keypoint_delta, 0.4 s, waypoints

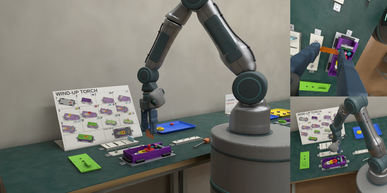R 27 345 1253, 6 99 -11, 54 -13 -83, 52. Base. Camera 1245, 0 15 99, 100 2 0

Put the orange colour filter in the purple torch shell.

R553513458505500497499501504 B500499500
